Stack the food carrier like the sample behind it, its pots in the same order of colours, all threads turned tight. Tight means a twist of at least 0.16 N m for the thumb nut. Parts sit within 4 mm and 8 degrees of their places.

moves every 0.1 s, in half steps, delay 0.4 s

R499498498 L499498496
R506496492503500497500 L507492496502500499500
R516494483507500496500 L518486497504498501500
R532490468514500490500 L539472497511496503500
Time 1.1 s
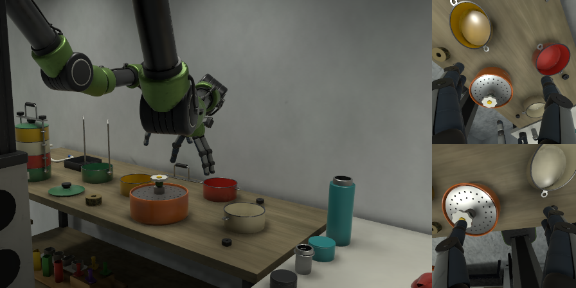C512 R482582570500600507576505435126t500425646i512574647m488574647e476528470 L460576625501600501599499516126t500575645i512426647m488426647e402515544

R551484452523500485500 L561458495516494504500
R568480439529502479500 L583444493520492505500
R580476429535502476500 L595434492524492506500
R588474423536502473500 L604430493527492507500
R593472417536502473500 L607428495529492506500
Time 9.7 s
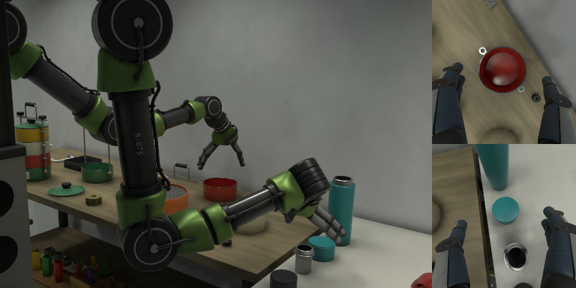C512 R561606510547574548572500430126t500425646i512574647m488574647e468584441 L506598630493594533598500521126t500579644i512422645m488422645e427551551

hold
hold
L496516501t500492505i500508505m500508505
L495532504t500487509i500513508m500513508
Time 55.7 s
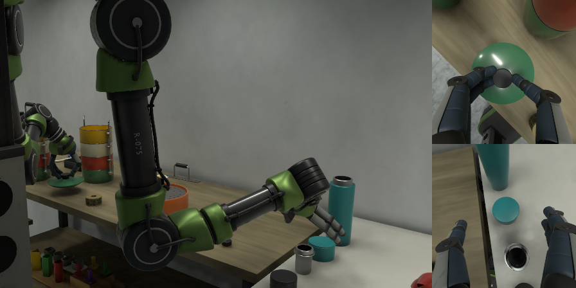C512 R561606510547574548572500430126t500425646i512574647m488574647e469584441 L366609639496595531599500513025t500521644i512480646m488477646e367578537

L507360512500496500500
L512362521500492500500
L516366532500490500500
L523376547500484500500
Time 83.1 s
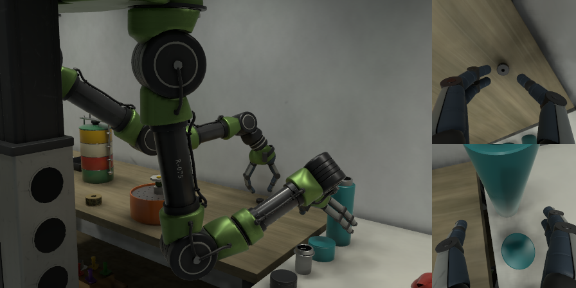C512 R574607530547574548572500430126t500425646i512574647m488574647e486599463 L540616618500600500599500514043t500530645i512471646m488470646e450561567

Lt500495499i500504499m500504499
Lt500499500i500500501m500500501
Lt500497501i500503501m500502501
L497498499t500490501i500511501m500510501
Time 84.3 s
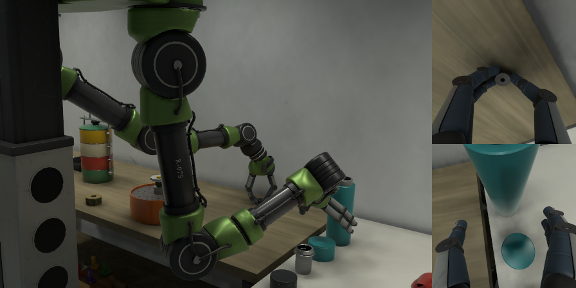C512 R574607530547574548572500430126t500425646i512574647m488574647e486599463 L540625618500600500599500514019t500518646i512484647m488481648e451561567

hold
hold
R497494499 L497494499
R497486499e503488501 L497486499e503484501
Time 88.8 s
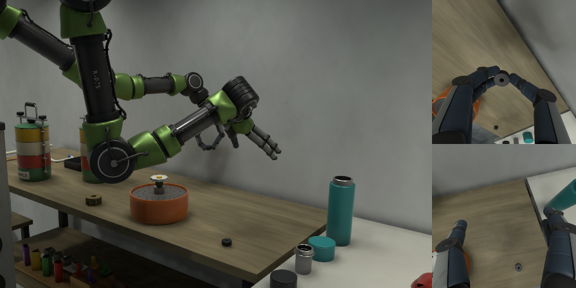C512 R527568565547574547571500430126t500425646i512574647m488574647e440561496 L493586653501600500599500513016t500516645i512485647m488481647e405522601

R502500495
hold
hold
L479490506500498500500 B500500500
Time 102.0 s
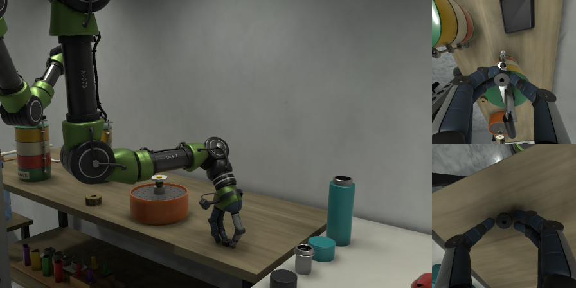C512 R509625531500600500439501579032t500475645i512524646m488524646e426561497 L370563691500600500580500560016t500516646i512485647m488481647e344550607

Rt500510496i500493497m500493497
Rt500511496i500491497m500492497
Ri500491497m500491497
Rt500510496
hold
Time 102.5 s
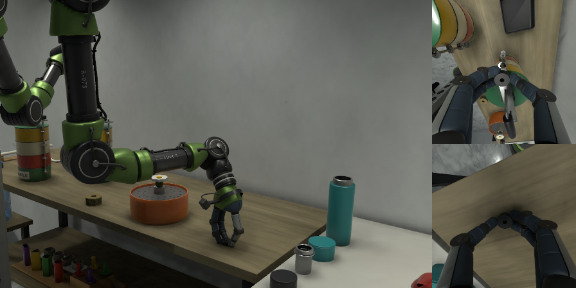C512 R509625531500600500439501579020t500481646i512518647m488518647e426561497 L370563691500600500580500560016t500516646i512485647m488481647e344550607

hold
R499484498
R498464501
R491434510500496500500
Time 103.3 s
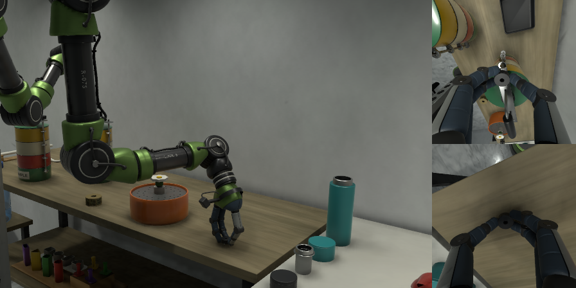C512 R509623531501600500439501579018t500483645i512518647m488518647e426561497 L370563691500600500580500560016t500516646i512485647m488481647e344550607

R433420583500466500500
R427432589501462502500
R422440595501460502500
R420448600501458502500
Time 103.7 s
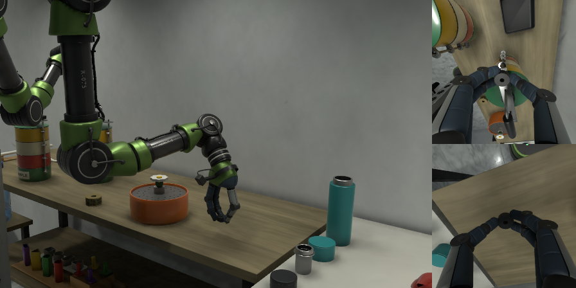C512 R505607536501600500432501574018t500483645i512518647m488518647e425561496 L370563691500600500580500560016t500516646i512485647m488481647e344550607

R418456601501456502500
R418460601501456502500
R416462602501456502500
R417462604501456502500
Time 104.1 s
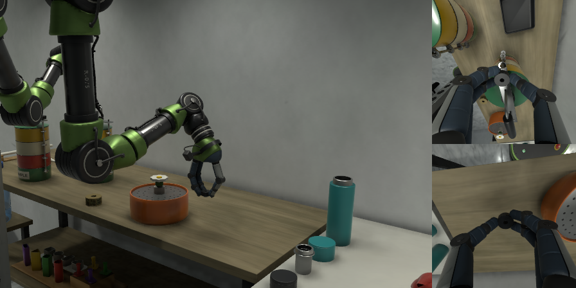C512 R493595551501600499419501558018t500483645i512518647m488518647e425561496 L370563691500600500580500560016t500516646i512485647m488481647e344550607

R417464604501456502500
R417464604501456502500
R417464604503456501500
R417464604503456501500
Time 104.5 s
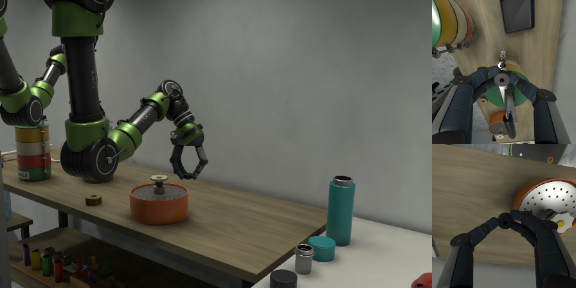C512 R479588568501600499407501536018t500483645i512518647m488518647e428561501 L369563691500600500580500560016t500516646i512485647m488481647e344550607

R416464602501456502500
R416464602501456502500
R416462602501458502500
R416462602501458502500
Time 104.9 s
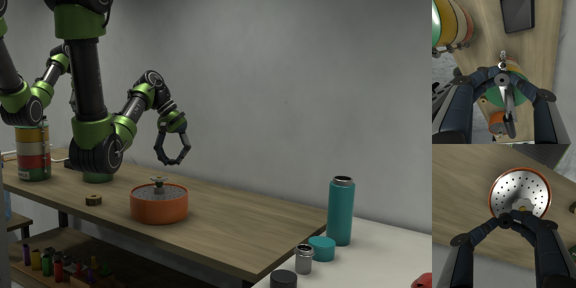C512 R466582585501600499401501512018t500483645i512518647m488518647e429560510 L369563691500600500580500560016t500516646i512485647m488481647e344550607

R416462602501456502500
R418462601503456501500
R418462601503456501500
R418462601503456501500
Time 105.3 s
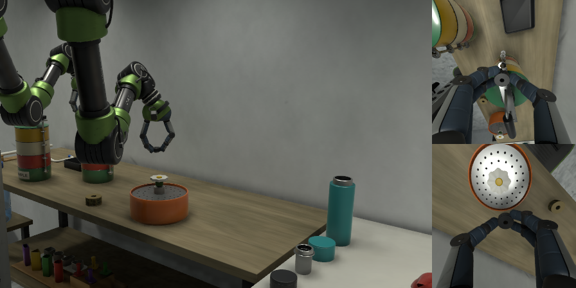C512 R452576602501600499401501487018t500483645i512518647m488518647e428558522 L369563691500600500580500560016t500516646i512485647m488481647e344550607

R418462601500456500500
R418462601500456500500
R416462602503456501500
R416462602503456501500
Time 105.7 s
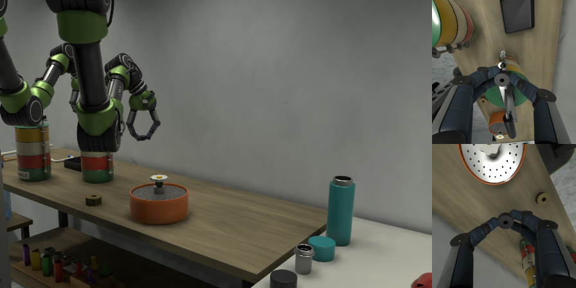C512 R438570620500600500407500463018t500483645i512518647m488518647e424553536 L369563691500600500580500560016t500516646i512485647m488481647e344550607

R418462601503458501500
R418462601501458502500
R420464600501458502500
R422464595503458501500
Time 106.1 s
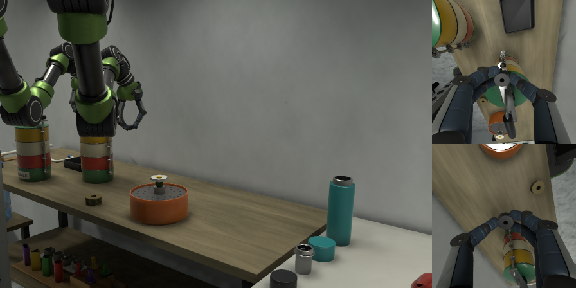C512 R424564637501600499420500440018t500483645i512518647m488518647e419545549 L369563691500600500580500560016t500516646i512485647m488481647e344550607

R430466586503462501500
R444472568503470501500
R460478547503478501500
R478488527
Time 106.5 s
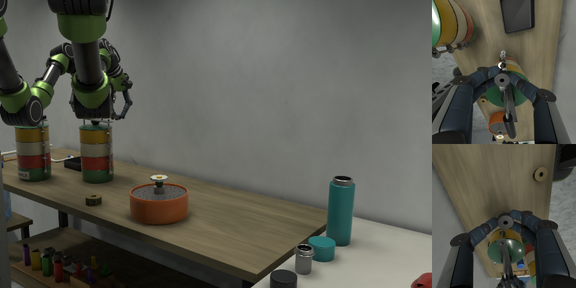C512 R410558654500600499437499423018t500483645i512518647m488518647e413534562 L369563691500600500580500560016t500516646i512485647m488481647e344550607

Rt500509497i500490496
hold
hold
R500498496500500500500
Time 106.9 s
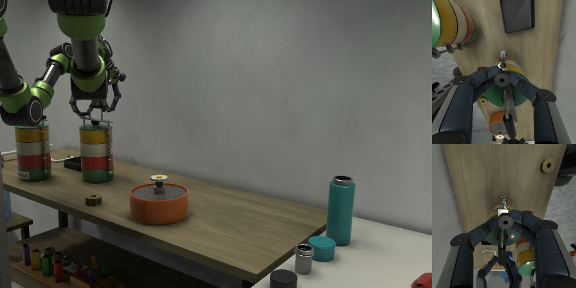C512 R400554667500600499452500412018t500483645i512518647m488518647e409523570 L369563691500600500580500560016t500516646i512485647m488481647e344550607

hold
hold
hold
hold
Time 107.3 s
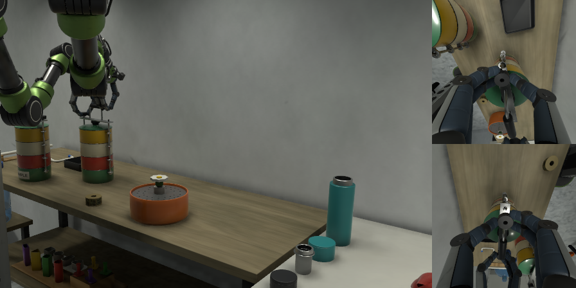C512 R399553669500600500454500411018t500483645i512517646m488517647e409521572 L369563691500600500580500560016t500516646i512485647m488481647e344550607

hold
R503498497
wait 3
R502512495
R504528494
R504542494
R503544497
R501534497
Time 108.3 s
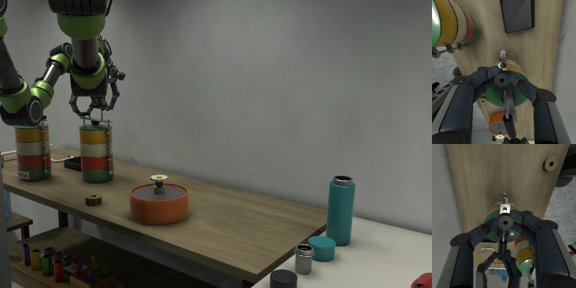C512 R399553669500600500454500411018t500483645i512517646m488517647e409522571 L369563691500600500580500560016t500516646i512485647m488481647e344550607

R501522497
R501514497
R501510497
hold
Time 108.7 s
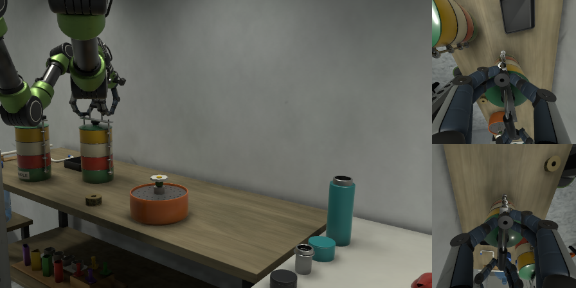C512 R399559668500600500455500411018t500483645i512517646m488517647e409523570 L369563691500600500580500560016t500516646i512485647m488481647e344550607

R500506496
hold
hold
R499500496
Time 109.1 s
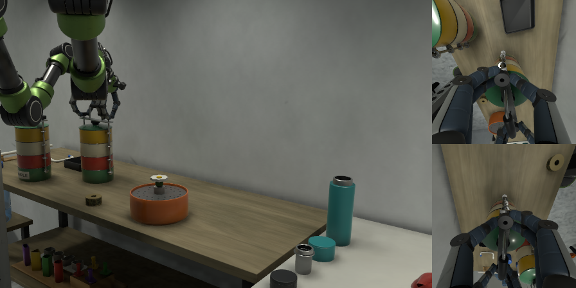C512 R400562669500600500455500411018t500483645i512517646m488517646e409524570 L369563691500600500580500560016t500516646i512485647m488481647e344550607

R499496496
R499494496
R498496494
R498500494
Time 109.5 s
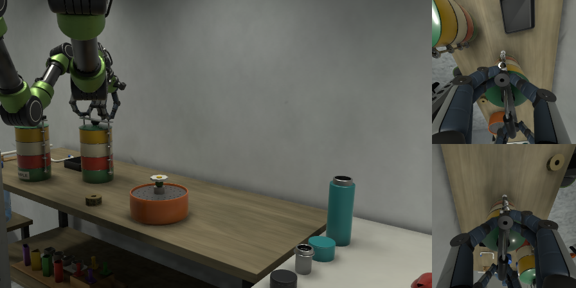C512 R400562668500600500454500411018t500482645i512517646m488517646e409524570 L369563691500600500580500560016t500516646i512485647m488481647e344550607

R499504496
R499506498i500491498
R499508498
hold
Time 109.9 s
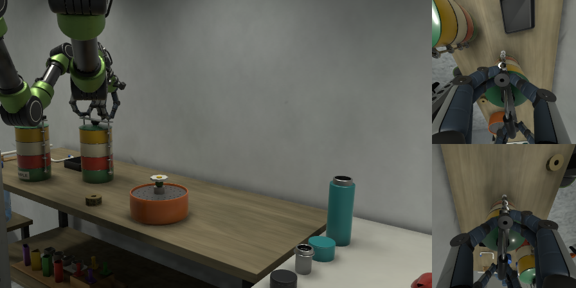C512 R399562668500600500454500411018t500482645i512517646m488517646e409524570 L369563691500600500580500560016t500516646i512485647m488481647e344550607

R500506496
hold
hold
R500502496500538500500 L501500497500538500500
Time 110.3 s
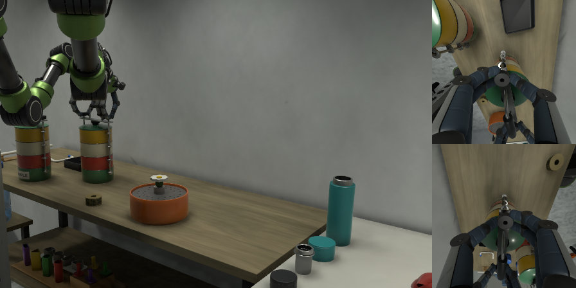C512 R399562668500600500455500411018t500482645i512517647m488517646e409524570 L369563691500600500580500560016t500516646i512485647m488481647e344550607

R500502496500578500500 L500500496500574500500
R500502496500610500500 L500500496500604500500
R500500496499616498500t500508498i500494498m500494498 L500500496500610500500t500491497i500504499m500508497
R500498496501588497500t500503499i500498499m500498499 L500498496501584497500t500497499i500501500m500503499
R501496497501546497500t500499500i500501500m500501500 L498496494501544497500t500501500i500499500m500499500
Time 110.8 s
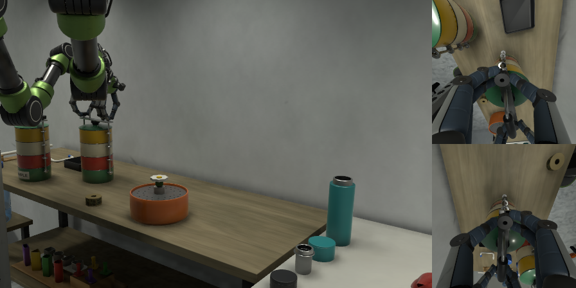C512 R399563668500600500451500413018t500482645i512517647m488517646e409524570 L370563691500600500582500557016t500516646i512485647m488481647e344550607

R501498497500482500500t500498500i500502500m500502500 L498496494500480500500t500502500i500498500m500498500
R499498498500428500500t500497500i500503500m500503500 L499496496500428500500t500503500i500496500m500496500
R500498496500390500500 L499498496500390500500t500503500i500495500m500496500
R500496496502376499500 L499496498500376500500m500498500
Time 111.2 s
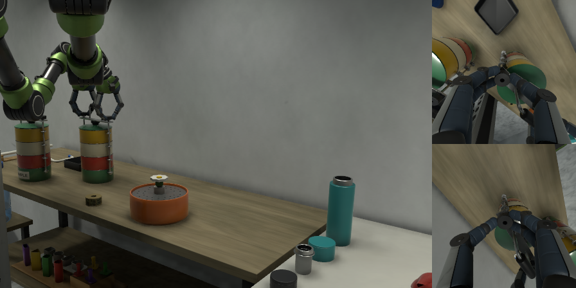C512 R399563668500600500411500455018t500482645i512517647m488517646e405512576 L370563691500600500600500505017t500517646i512485647m488481647e343546614

R502496495502372499500i500502500 L501496497500372500500m500501500
R501496497503378501500t500504500i500496500m500496500 L502496499502378499500t500495500i500505500m500504500
R502498499503410501500t500500501i500495500 L502498499503410501500t500494500m500505500
R500498500503446501500t500499500m500496500 L501498497503448501500t500494500i500506500m500505500
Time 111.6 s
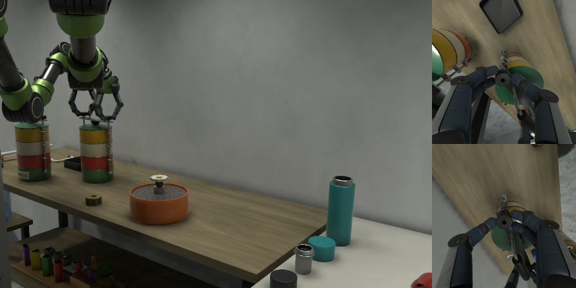C512 R399563669500600499425499434024t500479645i512520647m488520646e406518573 L369563691500600499595500530024t500521646i512481647m488478647e343548610

R499498498500476500500t500499500i500495500m500495500 L499498498503476501500t500499499i500501499m500505500
R501498497500496500500t500503499i500498499m500499500 L499498496500496500500t500496498i500504498m500503499
R501498497500536500500t500508498i500495498m500497499 L500500496500536500500t500491496i500507497m500505498
R503500497500580500500t500512497i500492497m500495498 L501498497500580500500t500488496i500509497m500506497
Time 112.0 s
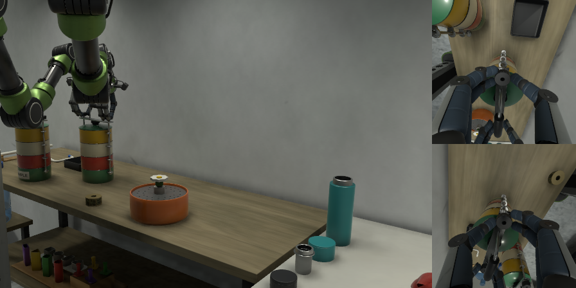C512 R399563668500600500483500401022t500479646i512518647m488518646e412527568 L369563691500600499555500583021t500519646i512482647m488480647e345552604

R501498497500612500500t500508498i500494498m500496498 L501498497500612500500t500490497i500507498m500505498
R500498496499626498500i500493498m500496498 L500496496500626500500i500508498
R500498496501630497500 L500496496501632497500t500490496i500509497m500506498
R502498495501626497500t500505498i500495498m500497499 L500496496501626497500t500492497i500507498m500505498
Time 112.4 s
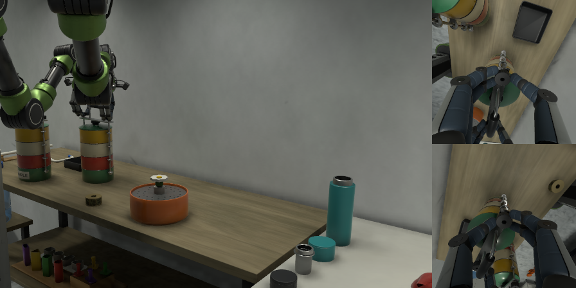C512 R399563668500600500489500401019t500480645i512517647m488516646e412527568 L369563691500600500550500586019t500518646i512482647m488482647e346552603

R502498495503594497500t500502500i500498500m500499500 L500496496501594497500t500497499i500502499m500502499
R502498495501548497500t500499500i500501500m500501500 L499496496499550498500t500501500i500499500m500499500
R500498496502482499500t500498500i500502500m500502500 L499496498500484500500t500502500i500497500m500497500
R500498496500426500500t500497500i500503500m500503500 L499498498500428500500t500503500i500496500m500496500
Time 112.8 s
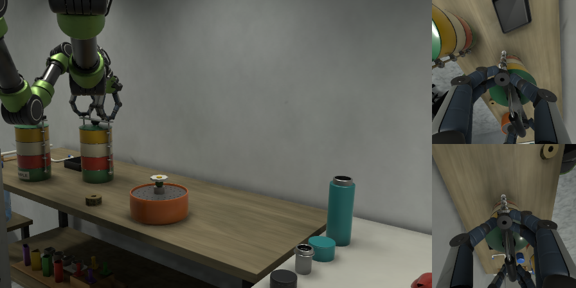C512 R399563668499600499430499429018t500481645i512517647m488515646e407519573 L370563691499600500593501537018t500517645i512483647m488482646e344549609

R500498496501390502500 L499498498500390500500
R500496496500376500500 L499498496500374500500m500499500
R501496497502372499500 L499498498500370500500t500502500
R500496500502376499500i500495500m500497501 L501498497502378499500t500495500i500505500m500503501
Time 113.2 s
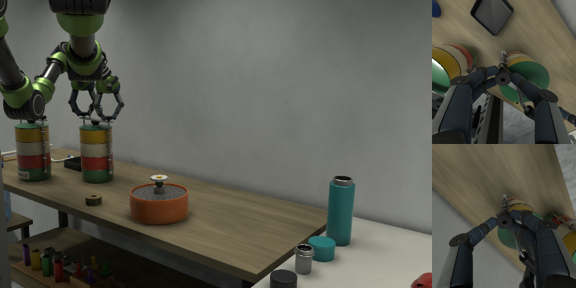C512 R399563669500600500409500458021t500480645i512518647m488517646e405512577 L370563691500600500600500501021t500520646i512482647m488481646e343546614

R500498500503408501500i500494500m500496501 L500496500502410499500m500504501
R502498499503446501500m500496500 L501498497502448499500t500494500i500505500m500504500
Rt500502499i500498499m500499499 L501498497502476499500t500500499i500505500m500506500
R501498497500496500500t500506498i500496498m500497498 L501498497501496502500t500496499i500503499m500504499
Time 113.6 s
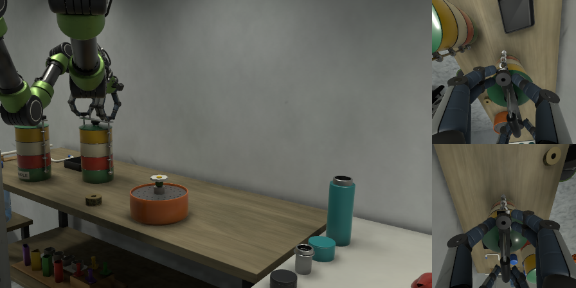C512 R399563668500600499454499411025t500477646i512521647m488519646e409524570 L369563691500600499578501562026t500522646i512479647m488478646e344550606

R501498497500536500500t500509497i500493497m500495498 L501498497501536502500t500492497i500505498m500507498
R503498497500580500500m500495498 L501498497501580502500t500487496i500507497m500509497
R503498497500614500500t500505499i500494498m500496499 L501498497500614500500i500508497
R502498495502628499500t500505499 L500498496499628498500i500509497m500510497
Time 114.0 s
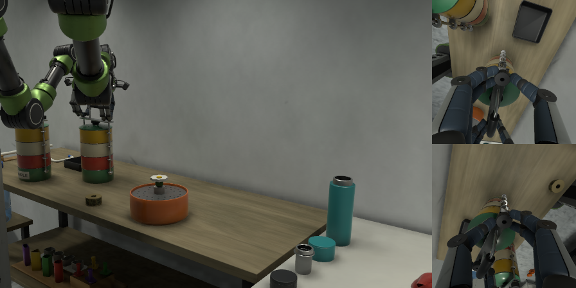C512 R399563668500600500493500400022t500478645i512517647m488516647e412527568 L369563691501600500547500588020t500518646i512483647m488480647e346552603

R502496495501630497500 L500498496501630497500t500489496m500510496
R502496495501624497500t500504499i500496499m500497499 L500496496501626497500t500492497i500506498m500508497
R502496495501592497500t500501500i500499500m500499500 L500496496501594497500t500497499i500502499m500502499
R502496495501548497500t500499500i500501500m500501500 L500496496499548498500t500501500i500499500m500499500
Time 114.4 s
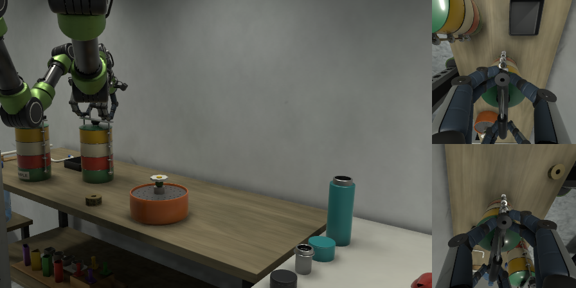C512 R399563668499600499460499408017t500481644i512516646m488514646e410525569 L369563691499600500573501568017t500517645i512484647m488481647e344551606

R500498496500482500500t500498500i500502500m500502500 L499496496500482500500t500502500i500497500m500497500
R500498496500428500500t500498500m500502500 L499498496498426501500t500503500i500496500m500496500
R500498496500390500500 L499498496500390500500t500503500i500495500m500496500
R500496496500376500500i500501500m500501500 L499498498500376500500m500498500
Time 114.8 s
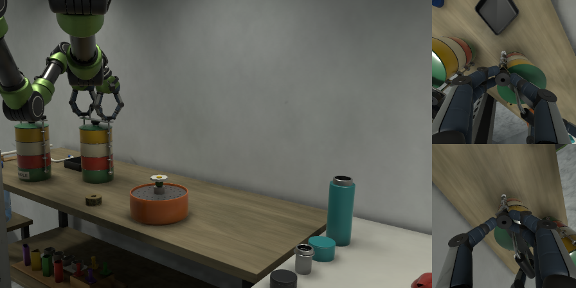C512 R399563668500600500411500455018t500480645i512516647m488515646e405513576 L370563691500600500600500505018t500518646i512484647m488482647e343547613

R501496497503370501500 L499498498502372499500i500498500
R500498500503376501500t500498501i500495500m500497501 L502498499502378499500t500495500i500505500m500505500
R500498500503408501500t500501500i500498499m500499500 L502496499502410499500t500494500m500506500
R500498500502448499500t500505499i500495499m500496499 L502498499502448499500t500494500m500506500
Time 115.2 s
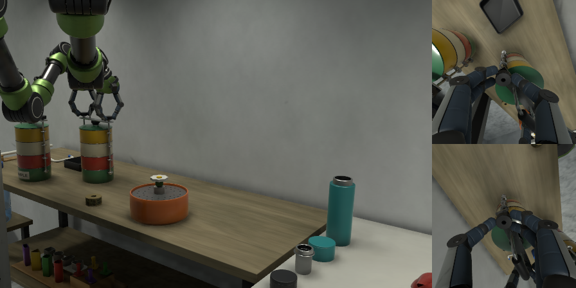C512 R399563668500600499425499434022t500478645i512518647m488517646e406518573 L369563691500600499595500530025t500521646i512480647m488478647e343548610

R501498497502476499500t500510497i500493497m500494497 L499498498501476502500t500498500i500505500m500501500
R501498497500496500500t500510496i500492497m500493497 L499498498501496502500t500495498i500503499m500505498
R503498497500536500500t500509497i500491497m500493498 L500498496500536500500t500492496i500506498m500508497
R503496497500580500500 L500498496500580500500t500489495i500508497m500511496
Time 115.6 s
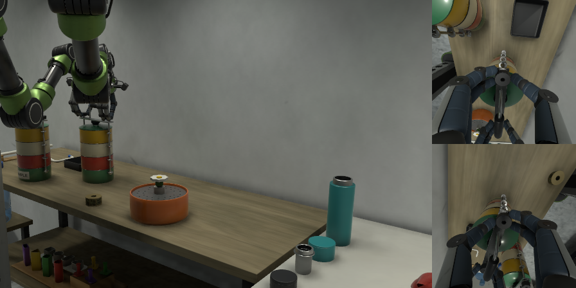C512 R399563668500600499484499401022t500477645i512517647m488516647e412527568 L369563691501600499555500583021t500519646i512482647m488480647e345552604

R503496497500614500500 L500498496500612500500
R502496495502628499500 L500496496502628499500t500489496
R502496495501630497500t500507498i500493498m500494498 L500496496501632497500
R502496495501624497500t500505499i500495499m500496499 L500496496501626497500
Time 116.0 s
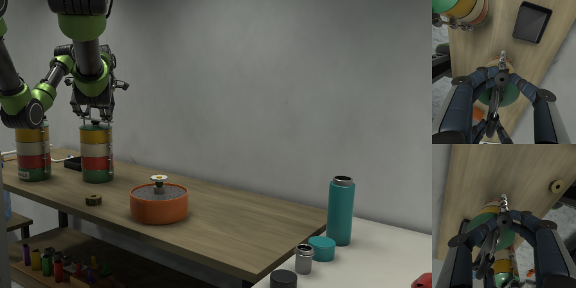C512 R399563668500600499489499401018t500481644i512516646m488515646e412527568 L369563691500600500550500586018t500517646i512484647m488481647e346552603

R502496495501590497500i500494498m500495498 L499496498501592497500
Ri500495498m500496498 L499496498
hold
L499496496500506500500
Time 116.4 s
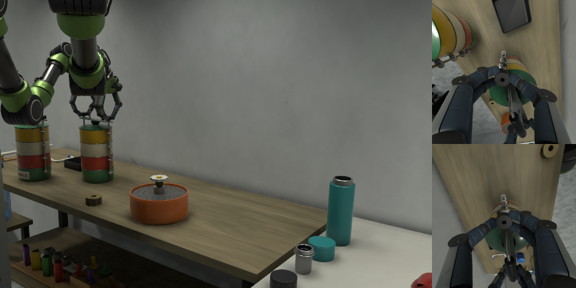C512 R399563668499600499430499429018t500480644i512516646m488515646e407520572 L370563691499600500593501537016t500517645i512485646m488481647e344549609

Rt500506498i500493498m500493498
R500496496500500500500t500507498m500492498
Rt500508497i500492497
Rm500492497
